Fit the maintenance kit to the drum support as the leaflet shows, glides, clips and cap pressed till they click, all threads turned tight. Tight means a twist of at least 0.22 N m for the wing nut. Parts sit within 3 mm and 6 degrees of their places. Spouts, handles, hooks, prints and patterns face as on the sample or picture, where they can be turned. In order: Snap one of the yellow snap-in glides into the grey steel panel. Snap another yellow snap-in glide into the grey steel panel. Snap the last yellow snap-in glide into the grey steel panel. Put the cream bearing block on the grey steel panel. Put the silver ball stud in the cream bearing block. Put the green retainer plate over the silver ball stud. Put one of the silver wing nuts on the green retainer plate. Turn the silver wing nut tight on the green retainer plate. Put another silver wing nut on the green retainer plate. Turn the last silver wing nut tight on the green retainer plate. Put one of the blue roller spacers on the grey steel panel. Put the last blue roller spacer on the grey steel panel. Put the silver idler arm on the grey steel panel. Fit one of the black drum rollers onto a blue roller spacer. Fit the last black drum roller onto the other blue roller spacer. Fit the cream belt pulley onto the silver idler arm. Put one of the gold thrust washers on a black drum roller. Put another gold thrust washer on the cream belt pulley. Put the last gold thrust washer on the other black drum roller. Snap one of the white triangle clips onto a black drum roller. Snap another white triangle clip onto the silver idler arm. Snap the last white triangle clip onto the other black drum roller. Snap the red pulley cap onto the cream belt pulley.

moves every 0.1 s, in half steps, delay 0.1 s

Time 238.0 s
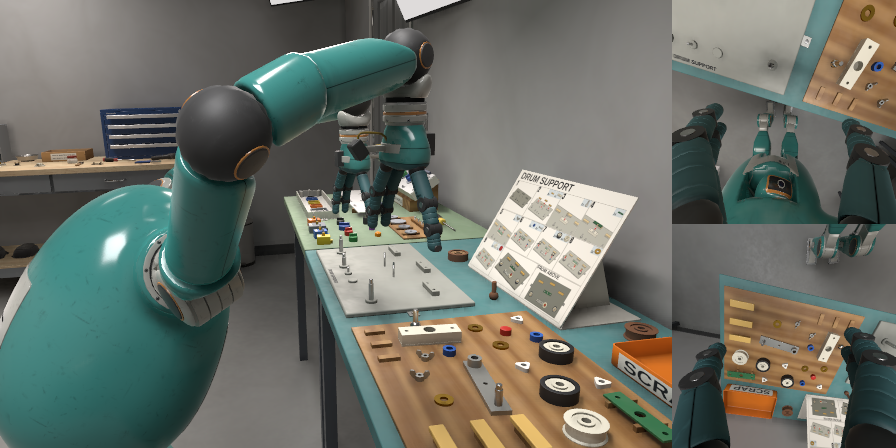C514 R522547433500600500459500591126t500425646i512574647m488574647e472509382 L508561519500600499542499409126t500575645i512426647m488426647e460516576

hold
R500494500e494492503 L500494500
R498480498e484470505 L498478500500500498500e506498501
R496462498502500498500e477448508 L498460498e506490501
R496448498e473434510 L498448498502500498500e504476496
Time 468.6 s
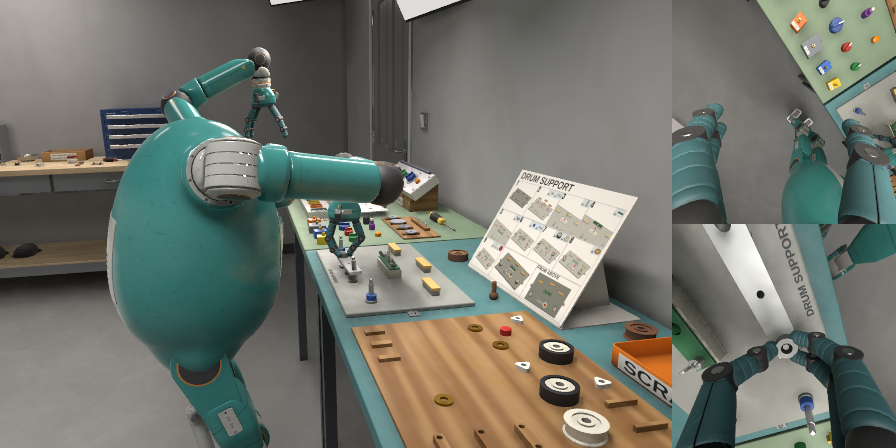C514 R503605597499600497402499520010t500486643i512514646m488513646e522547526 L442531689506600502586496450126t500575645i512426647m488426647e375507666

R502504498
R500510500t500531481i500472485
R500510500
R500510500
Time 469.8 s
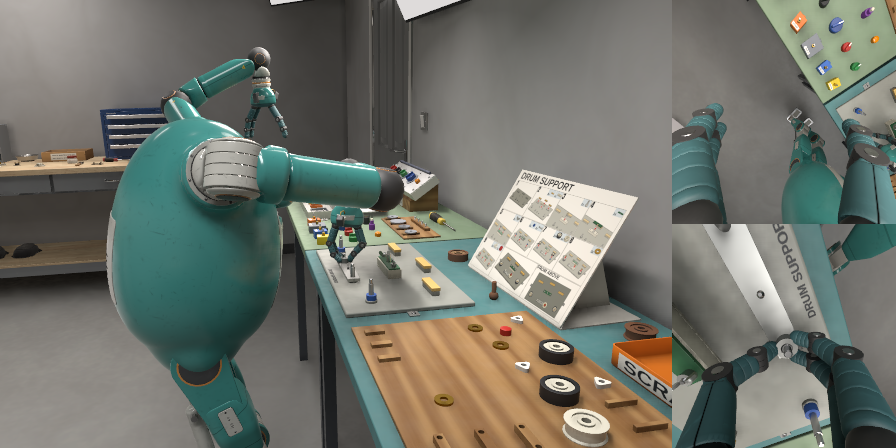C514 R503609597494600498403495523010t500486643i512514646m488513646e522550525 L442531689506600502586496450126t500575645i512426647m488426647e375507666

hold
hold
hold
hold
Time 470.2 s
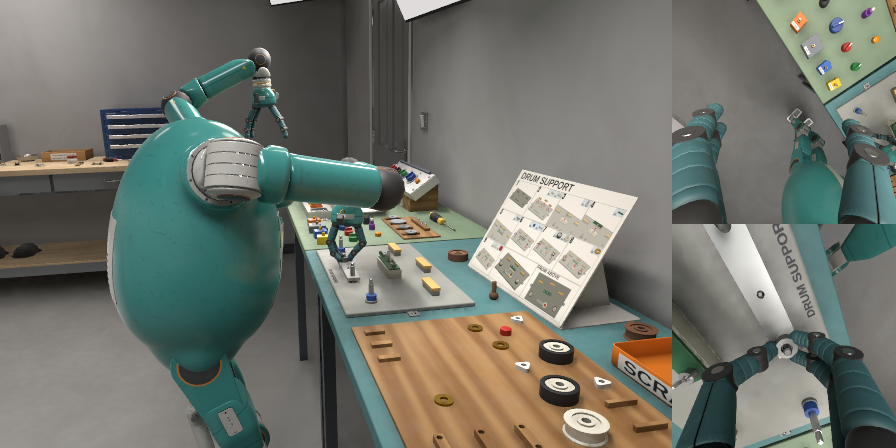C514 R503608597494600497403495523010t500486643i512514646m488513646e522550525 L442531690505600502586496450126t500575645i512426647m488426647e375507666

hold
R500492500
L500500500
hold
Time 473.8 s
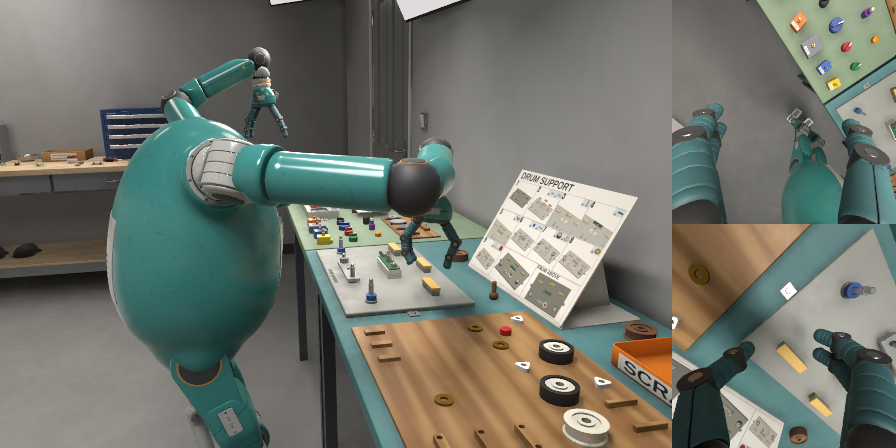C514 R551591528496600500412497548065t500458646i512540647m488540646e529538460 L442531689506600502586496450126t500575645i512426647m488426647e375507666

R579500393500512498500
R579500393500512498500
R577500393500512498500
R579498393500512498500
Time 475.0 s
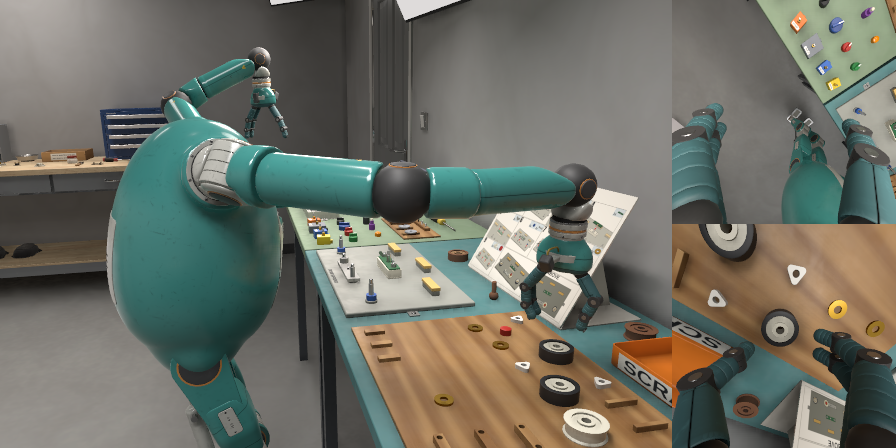C514 R595599466497600503427496568065t500458646i512540647m488540646e523538447 L442531689505600502586496450126t500575645i512426647m488426647e375507666

R502524500
hold
hold
hold
hold
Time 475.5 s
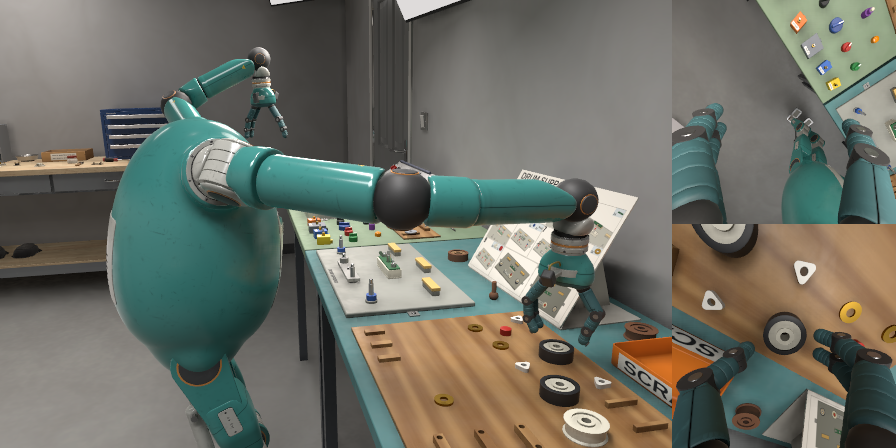C514 R595604465498600502427497568065t500458646i512540647m488540646e524540448 L442531689506600502586496450126t500575645i512426647m488426647e375507666

R498536498498502502500e503520492 Le506510499
R496554498496502500500
R496550498
R506514497
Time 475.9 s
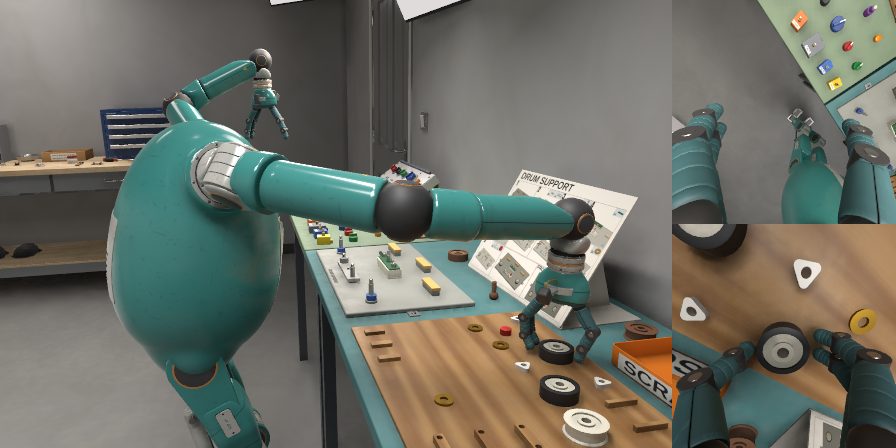C514 R595612465497600500427498569065t500458646i512540647m488540646e524545448 L442531690505600502586497450126t500575645i512426647m488426647e377508666

R498524500
R498522502
hold
Rt500509500i500492500m500492500
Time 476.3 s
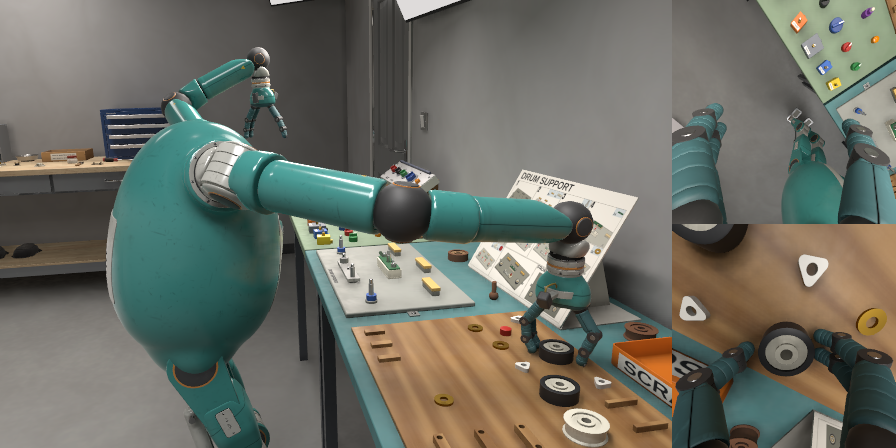C514 R595613465499600500427499569065t500458645i512540646m488540646e524545448 L441531690506600502586496450126t500575645i512426647m488426647e376508666

Rt500505500i500497500m500497500
R500518502500500502500t500516498i500488499m500488499
Rt500526494i500480497m500481497
Rt500530492i500477496m500478496
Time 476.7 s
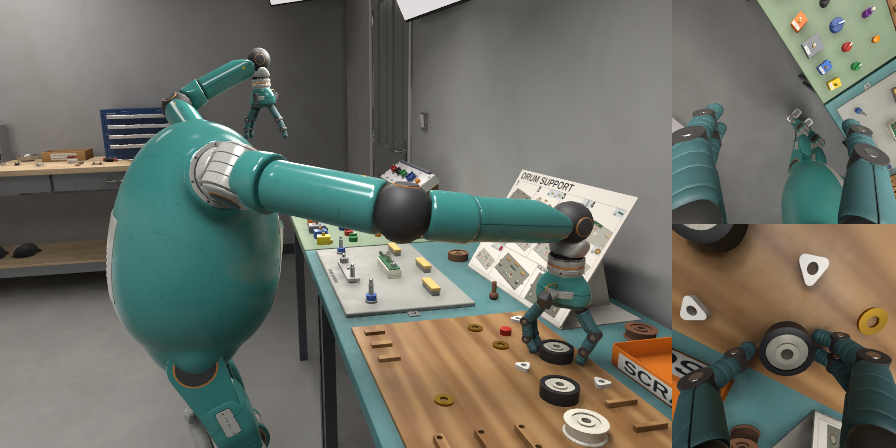C514 R595613465499600500428499569056t500463645i512536646m488536646e524545448 L441531690505600502586496450126t500575645i512426647m488426647e376508666

R498516500t500527492i500478495m500478495
Ri500478495
Rm500478495
hold
R498508498
R498494498
R500468498
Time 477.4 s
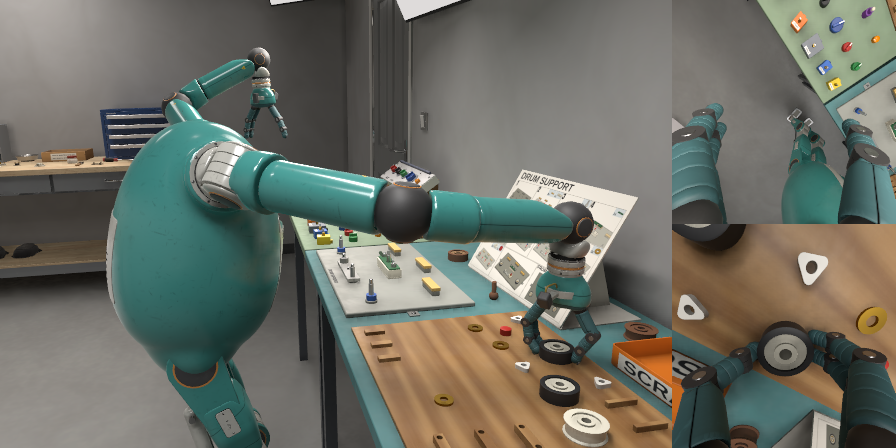C514 R595614465498600500427499569049t500467644i512533646m488533646e524545448 L441531690505600502586496450126t500575645i512426647m488426647e376508666

R500434500
R489414517
R474412544
R458432572
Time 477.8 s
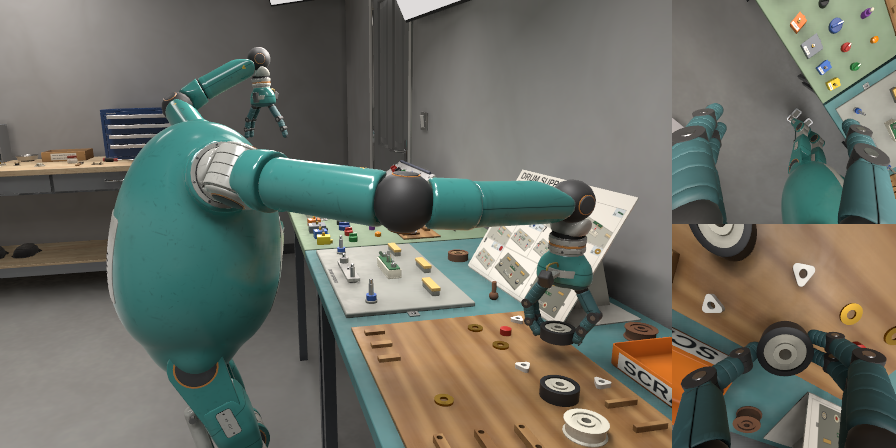C514 R594602466498600500427498569049t500467644i512533646m488533646e524540446 L442531689506600502586496450126t500575645i512426647m488426647e376508666

R444466597
R433494610
R431500612
R433500612
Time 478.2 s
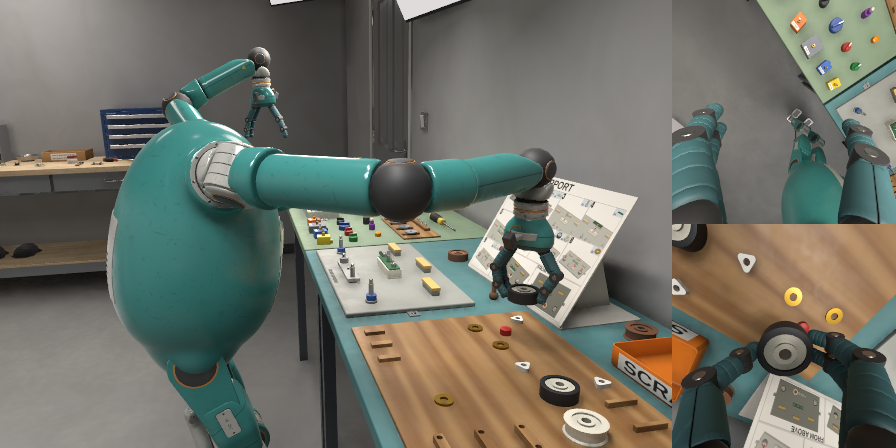C514 R583593486499600500427499569049t500467644i512533646m488533646e522536444 L442531689506600502586496450126t500575645i512426647m488426647e376508666

R432502614
R433502612
R433500612
R433500612
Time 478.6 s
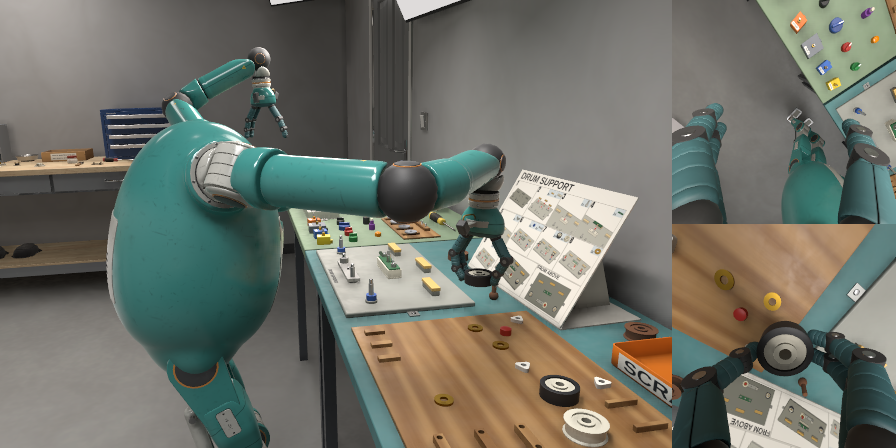C514 R569593510499600500427499569049t500467644i512533646m488533646e526538450 L442531689506600502586496450126t500575645i512426647m488426647e376508666

R432500614
R433502612
R433502612500500502500
R433500612
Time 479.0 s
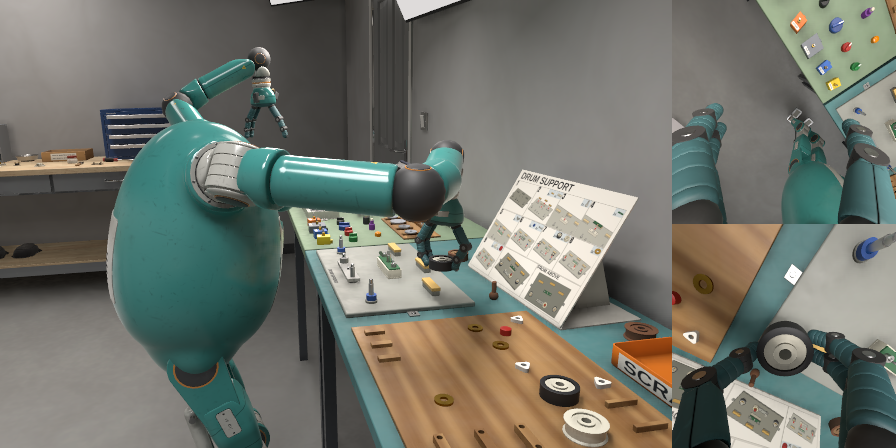C514 R555593534499600500427499569049t500467644i512533646m488533646e532541464 L442531689506600502586496450126t500575645i512426647m488426647e376508666

R432500614502500502500
R433500612
R433500610
R435500610
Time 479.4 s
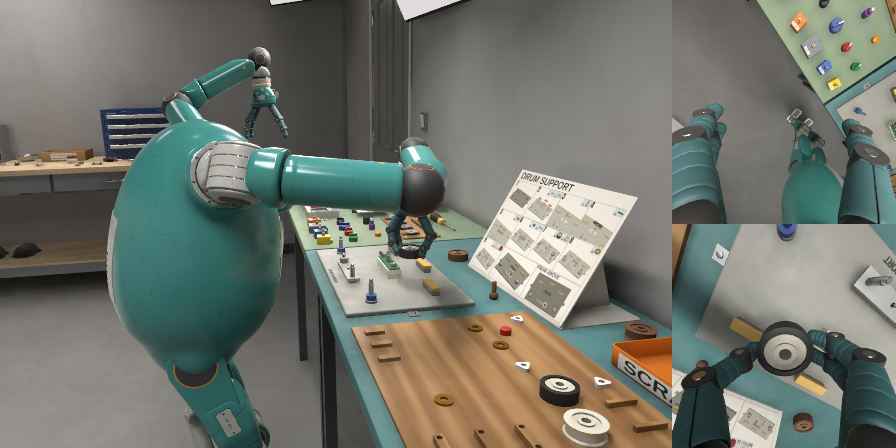C514 R541593559498600500427498569049t500467644i512533646m488533646e535543485 L442531689506600502586496450126t500575645i512426647m488426647e376508666

R433500612
R433500612
R433500612
R433500612
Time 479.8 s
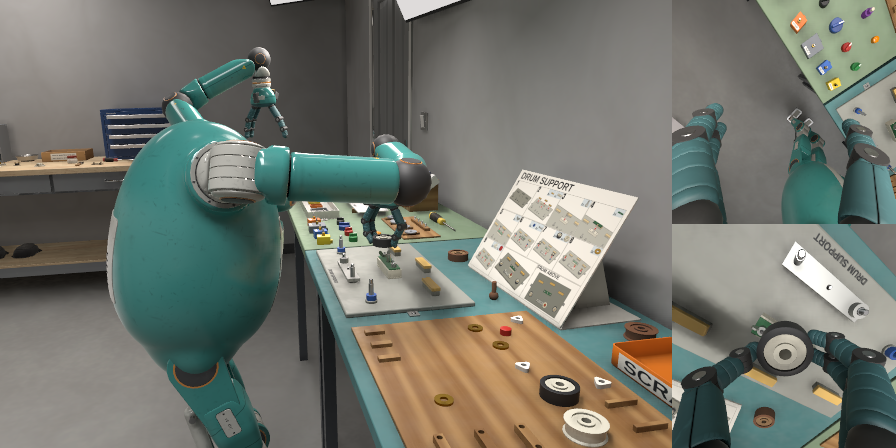C514 R526593583498600500427498569049t500467644i512533646m488533646e532543509 L442531689505600502586496450126t500575645i512426647m488426647e376508666

R433500612
R434500614
R435500612
R439502604
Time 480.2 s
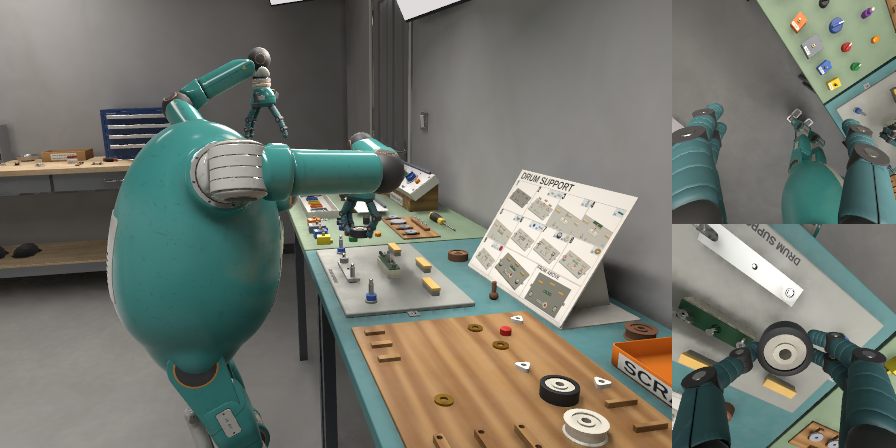C514 R512593607498600500428498569049t500467644i512533646m488533646e521541533 L442531689505600502586497450126t500575645i512426647m488426647e376508666

R446508593
R462516568
R479524536
R493520515
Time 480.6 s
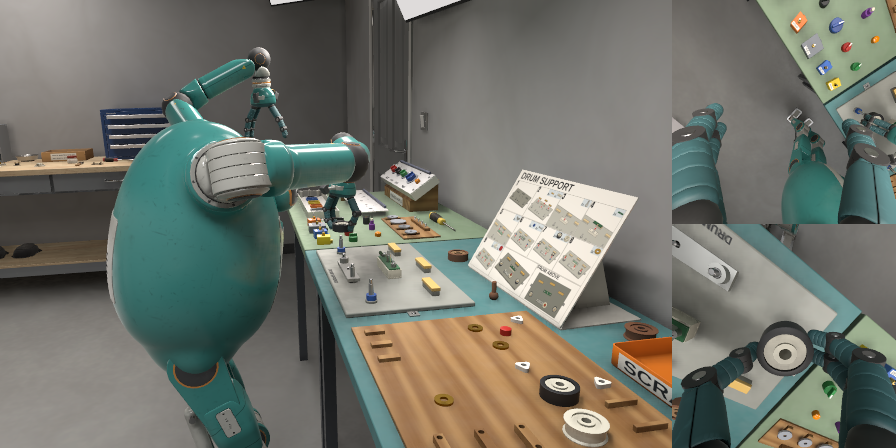C514 R501595627498600500427499569049t500467644i512533646m488533646e504539552 L442531690506600502586496450126t500575645i512426647m488426647e376508666

R500510504
hold
hold
hold
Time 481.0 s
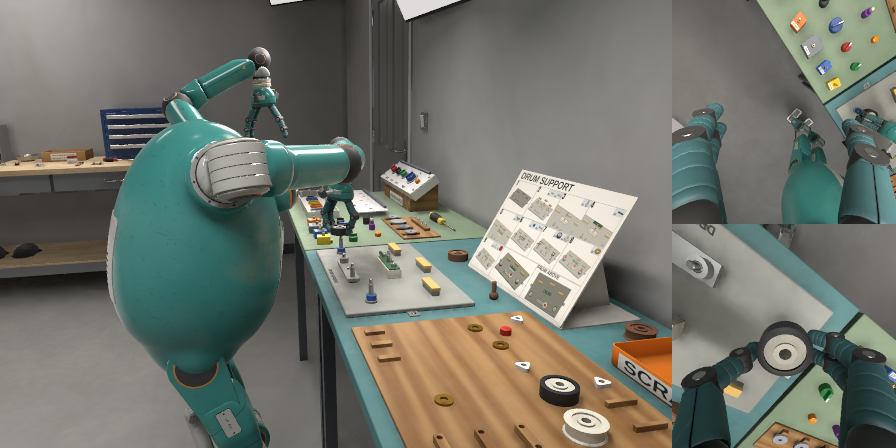C514 R500597629498600500427498569049t500467644i512533646m488533646e501540554 L442531689506600502586496450126t500575645i512426647m488426647e376508666

hold
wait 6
R500496500
R500492500
R502490500
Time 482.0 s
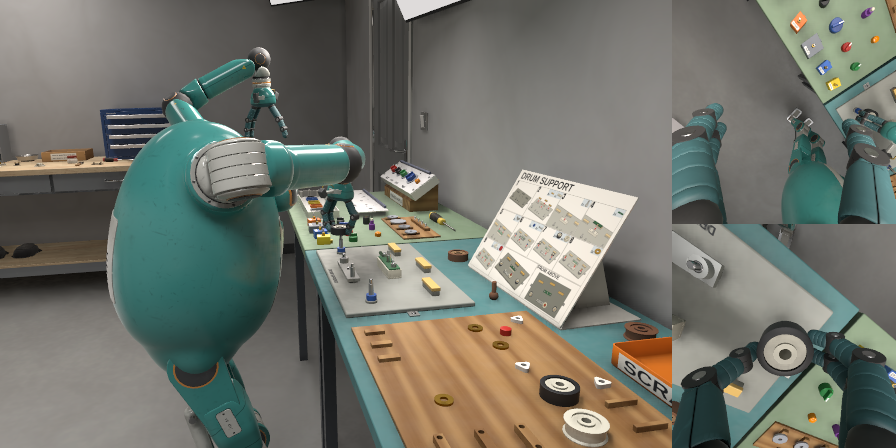C514 R500597629498600500427498569049t500467644i512533646m488533646e501540554 L442531689506600502586496450126t500575645i512426647m488426647e376508666

R502492500
hold
hold
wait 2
R500504500
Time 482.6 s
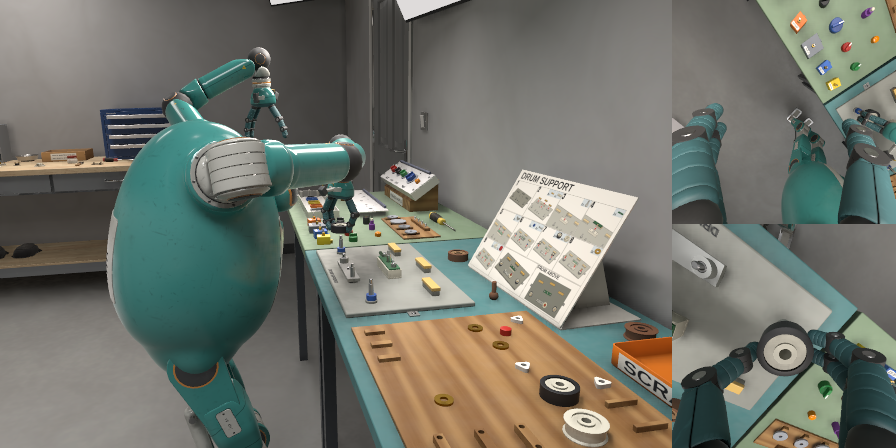C514 R500596629498600500427498569049t500467644i512533646m488533646e502539554 L442531689506600502586496450126t500575645i512426647m488426647e376508666

R502506500498500500500
R502508500
R502508500
R500510500
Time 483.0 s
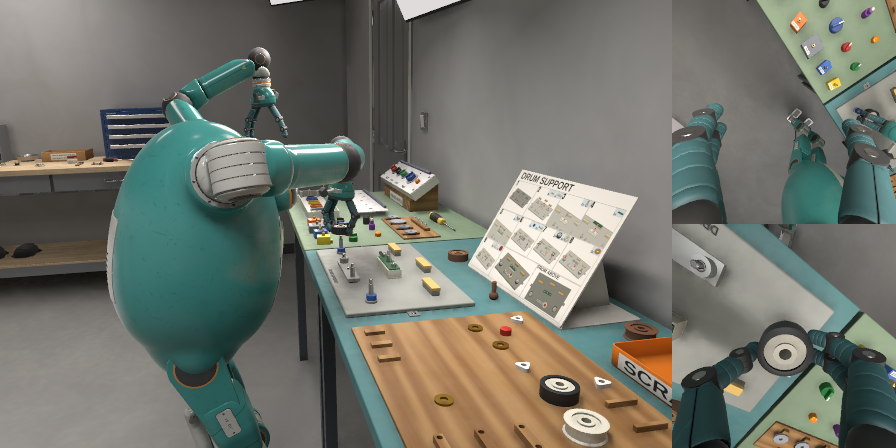C514 R501597629498600499427499569049t500467644i512533646m488533646e501539554 L442531689506600502586496450126t500575645i512426647m488426647e376508666

R500510500
R500512500
R500512500
R500512500
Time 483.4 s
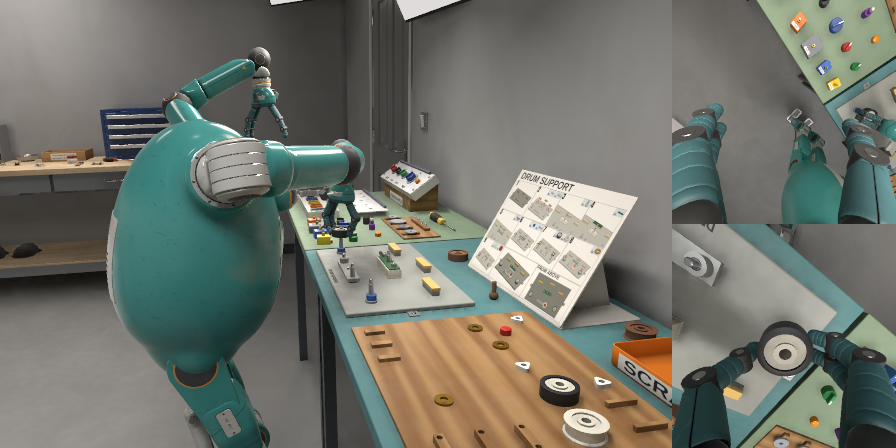C514 R501599629498600499427499569049t500467644i512533646m488533646e501540554 L442531689506600502586496450126t500575645i512426647m488426647e376508666

R500510500
R500510500
R500510500
R500512500
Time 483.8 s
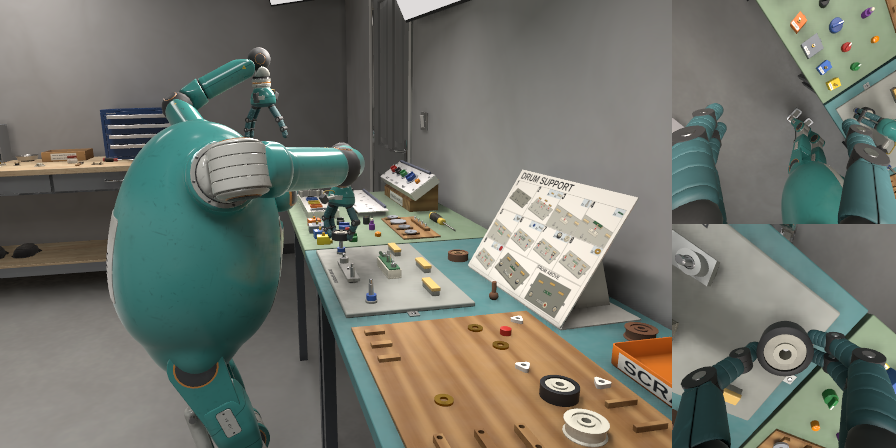C514 R501602629498600500427499569049t500467644i512533646m488533646e500542554 L442531689506600502586496450126t500575645i512426647m488426647e376508666

R500516500
R500500500
hold
hold
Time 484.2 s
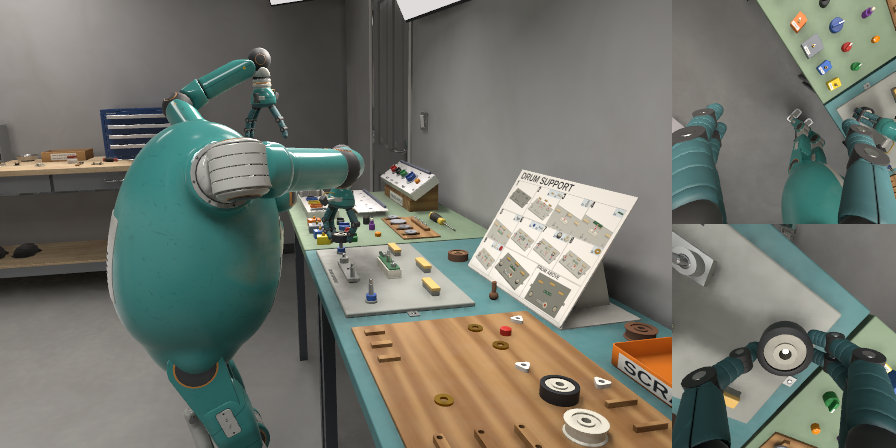C514 R501602629497600500427498569049t500467644i512533646m488533646e500542554 L442531690505600502586496450126t500575645i512426647m488426647e376508666

hold
hold
hold
hold
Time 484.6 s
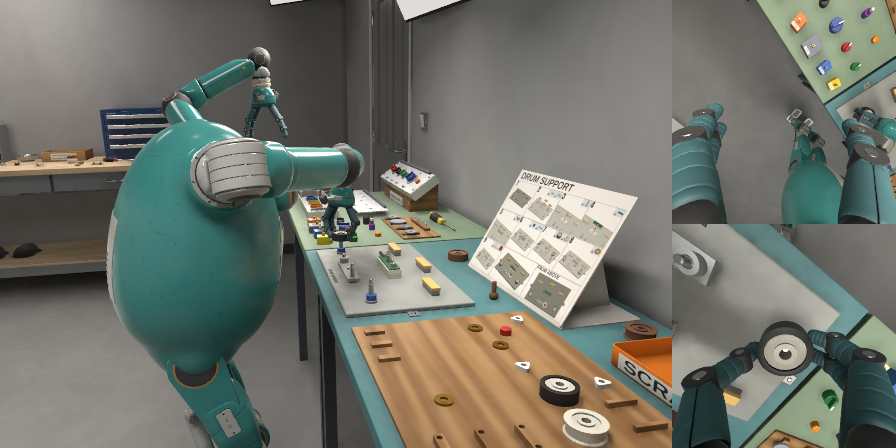C514 R501602629498600500427499569049t500467644i512533646m488533646e500542554 L442531689506600502586496450126t500575645i512426647m488426647e376508666

hold
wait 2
R500498498502500498500
R498500498
R500506500
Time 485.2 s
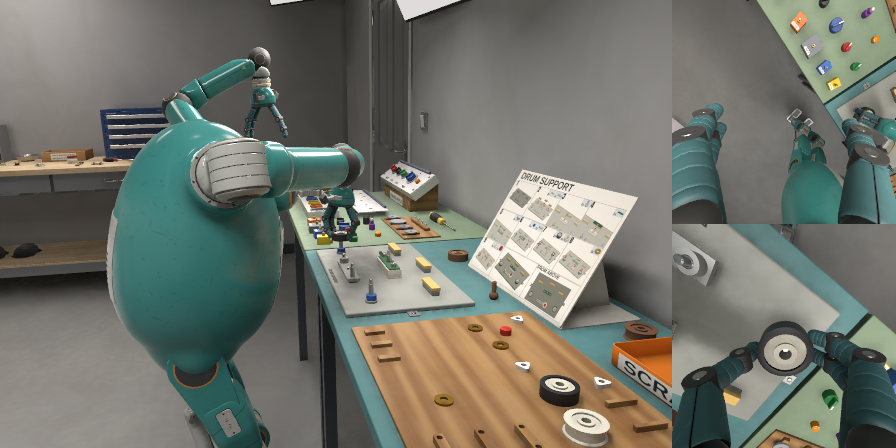C514 R501602629498600500427499569049t500467644i512533646m488533646e501542554 L442531690506600502586496450126t500575645i512426647m488426647e376508666

R500512500
R500514500
R500512500
R500510500
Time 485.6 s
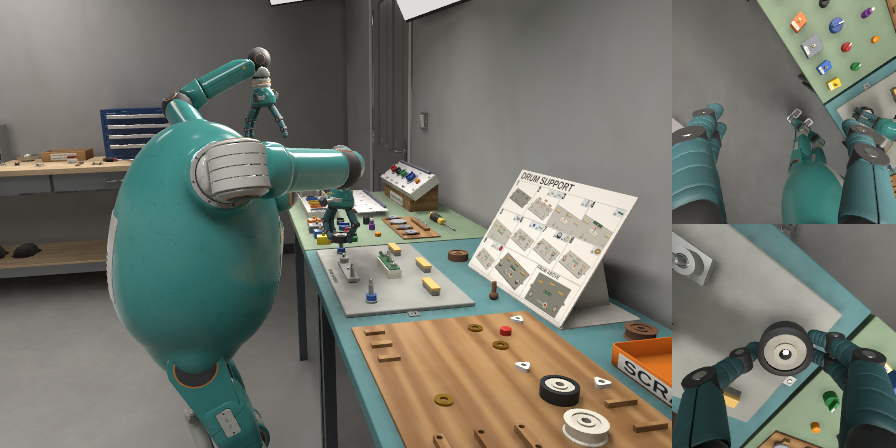C514 R500603629498600500427499569049t500467644i512533646m488533646e501543554 L442531690506600502586496450126t500575645i512426647m488426647e376508666

R500510500
R500510500
R500512500
R500512500
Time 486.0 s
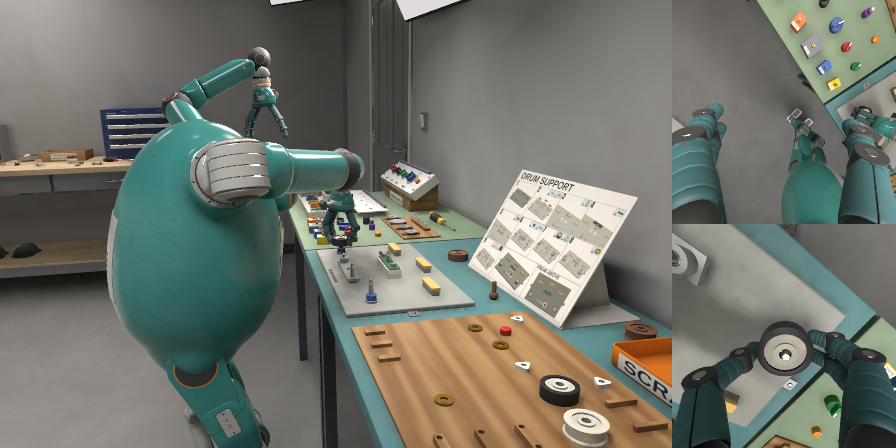C514 R500606629499600500427499569049t500467644i512533646m488533646e501544554 L442531689506600502586496450126t500575645i512426647m488426647e376508666

R500510500
R500510500
R500512500
R500512500
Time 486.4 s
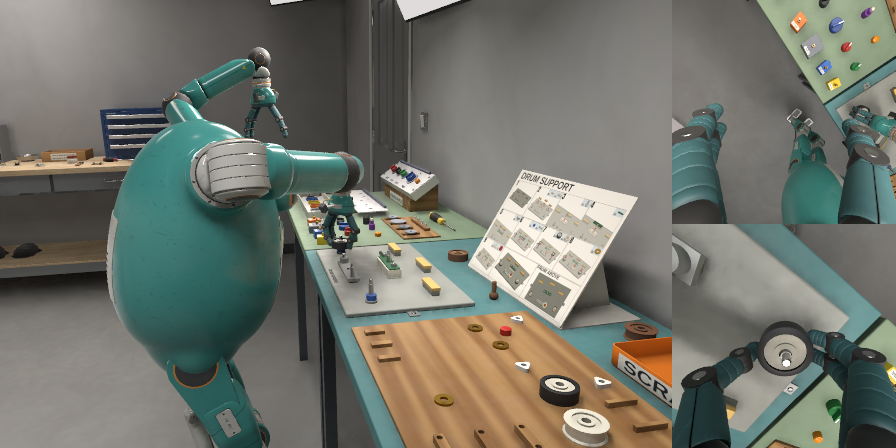C514 R500608629499600500427499569049t500467644i512533646m488533646e500545554 L442531689506600502586496450126t500575645i512426647m488426647e376508666

R500512500
R500500500
hold
hold
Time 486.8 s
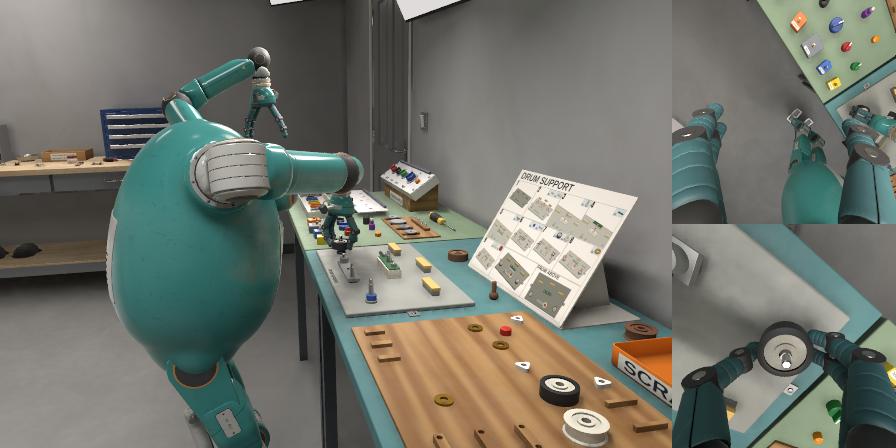C514 R500608629499600500427499569049t500467644i512533646m488533646e500545554 L442531689505600502586496450126t500575645i512426647m488426647e376508666

hold
hold
hold
Rt500513498i500489498m500489498
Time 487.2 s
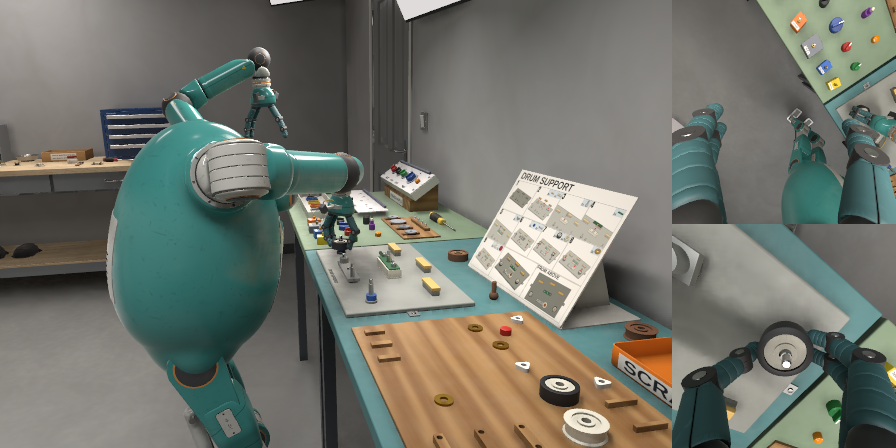C514 R500608629498600500427499569049t500467644i512533646m488533646e500545554 L442531689506600502586496450126t500575645i512426647m488426647e376508666

Rt500501500i500499500m500499500
Rt500499500i500501500m500501500
Rt500498500i500503500m500503500
Rt500497500i500504500m500504500
Rt500494500i500506500m500506500
Rt500494501m500506501
Rm500504501
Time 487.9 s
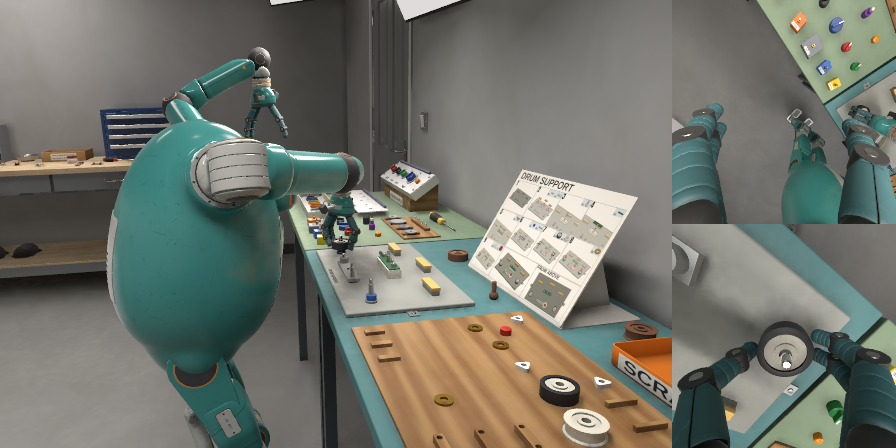C514 R500608629499600500427499569060t500462645i512538646m488538646e500545554 L442531689506600502586496450126t500575645i512426647m488426647e376508666

Ri500502501
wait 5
R500480498
R502448496
R510428477
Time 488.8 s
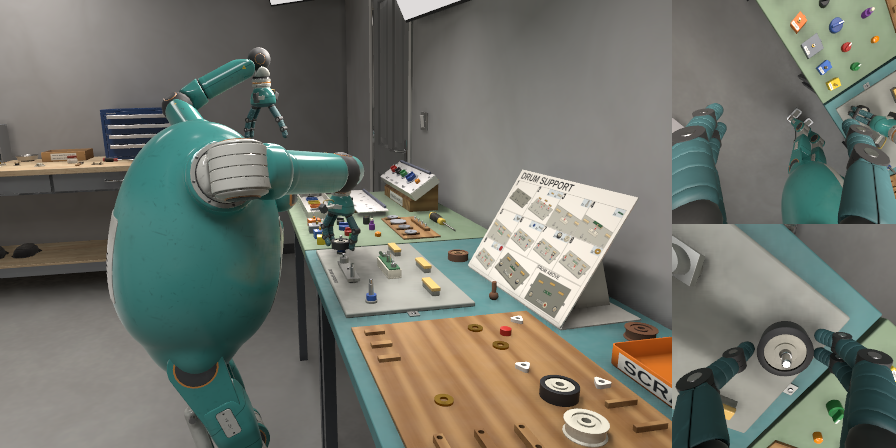C514 R500607628499600500427499569066t500458645i512541647m488541647e501545554 L442531689506600502586496450126t500575645i512426647m488426647e376508666

R525428444
R540448410
R549476389
R552496381
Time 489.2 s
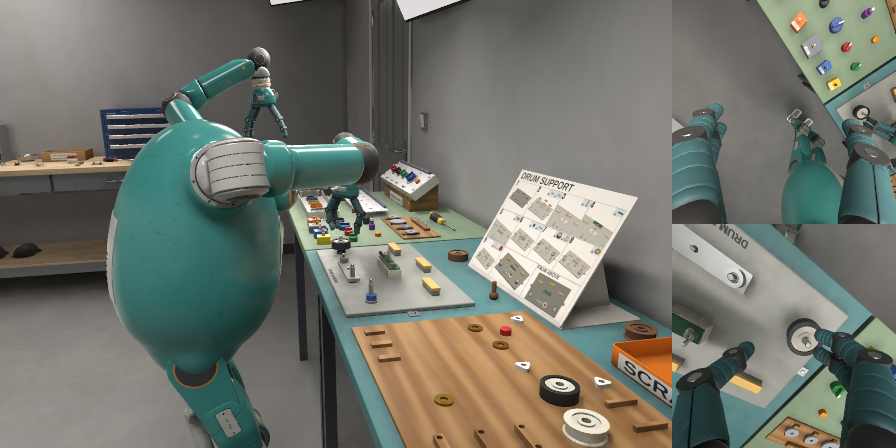C514 R505593618499600501427499569066t500458645i512541647m488541647e514539543 L442531690506600502586496450126t500575645i512426647m488426647e376508666

R554502377
R552502379
R552502379
R552502379e534514381
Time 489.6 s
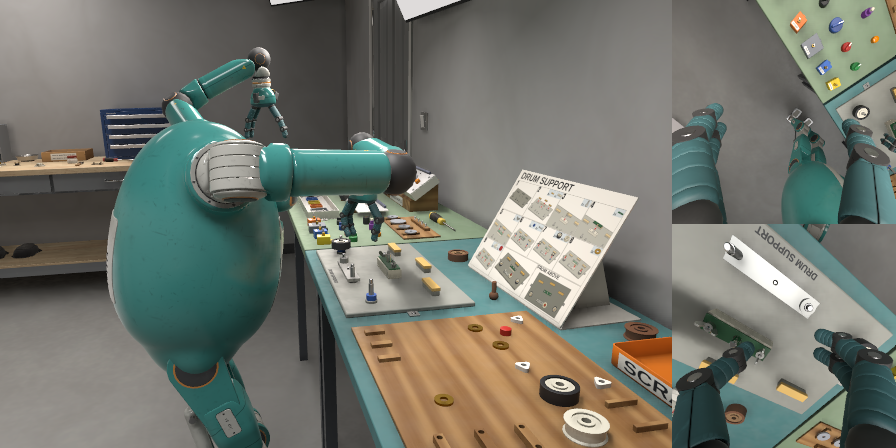C514 R516592592499600501427499569066t500458645i512541647m488541647e529541518 L442531689506600502586496450126t500575645i512426647m488426647e376508666

R552502381
R552500381
R552500381
R552502381
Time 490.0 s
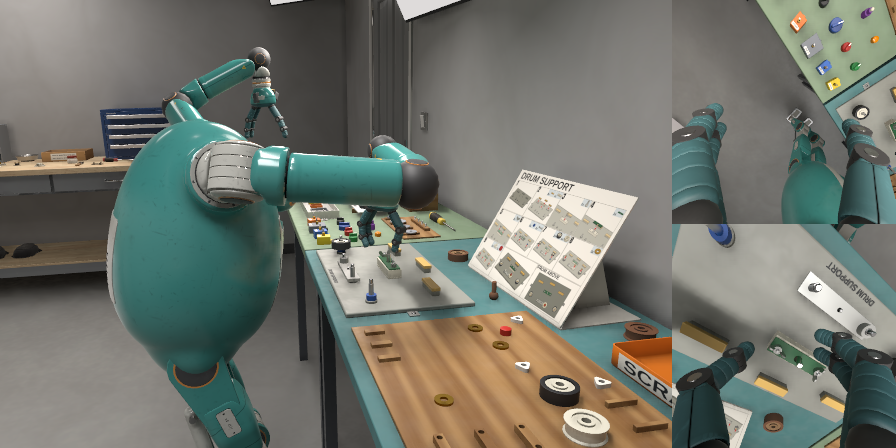C514 R527592566499600501427498569066t500458645i512541647m488541647e535543492 L442531689506600502586496450126t500575645i512426647m488426647e376508666

R552500383
R552500383
R552500381
R552502381
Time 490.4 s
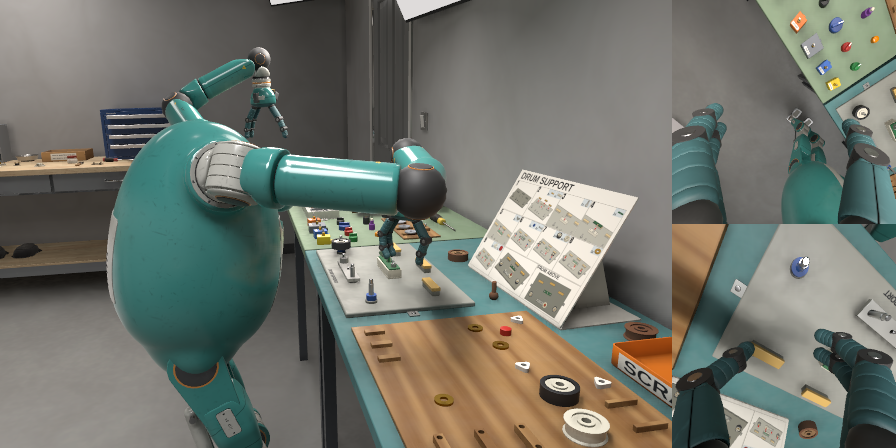C514 R538592541499600501427498569066t500458645i512541647m488541647e532541466 L442531689506600502586496450126t500575645i512426647m488426647e376508666

R552500381
R554500381
R552500383
R554500381
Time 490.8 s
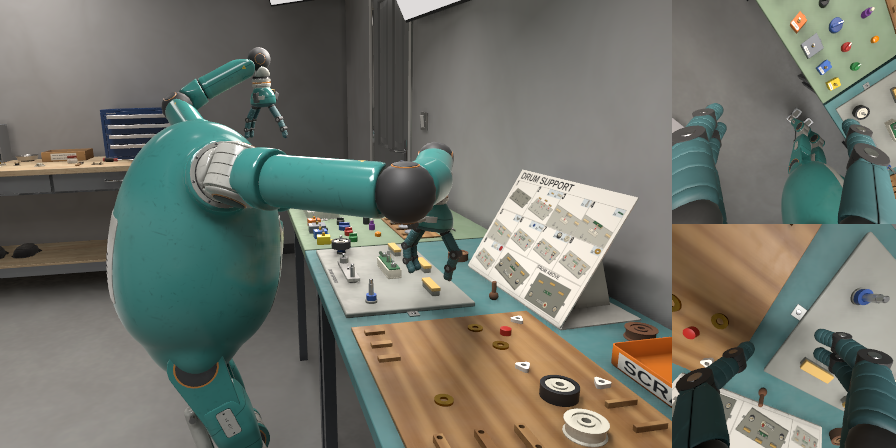C514 R549592515498600501427498569066t500458645i512541647m488541647e523537445 L442531689506600502586496450126t500575645i512426647m488426647e376508666

R552500383
R552500383
R554500383500500498500
R552500383
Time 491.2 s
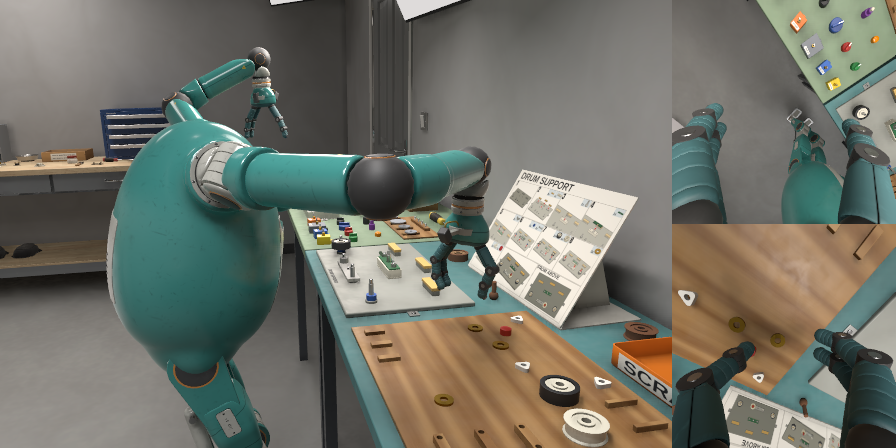C514 R560592489498600501427498569066t500458645i512541647m488541647e513532432 L442531689506600502586496450126t500575645i512426647m488426647e376508666

R552500381
R554500381
R554500381
R552504381
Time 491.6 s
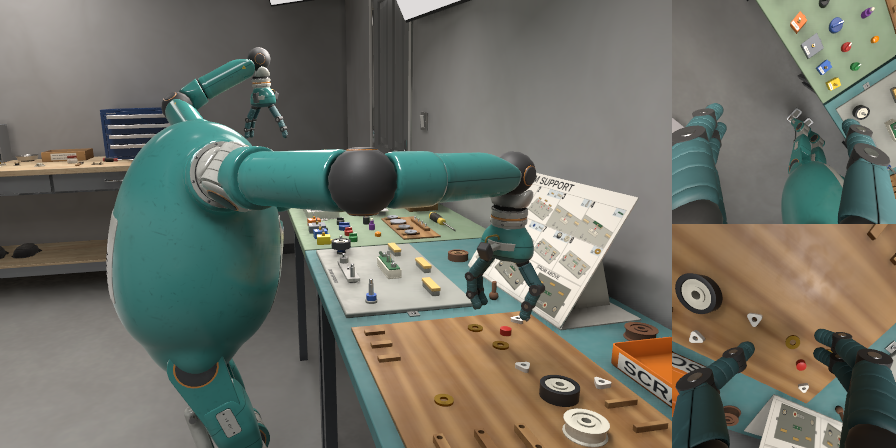C514 R572592463498600501427498569066t500458645i512541647m488541647e507529426 L442531689506600502586496450126t500575645i512426647m488426647e376508666

R552506383
R546522400
R532548431
R519558460
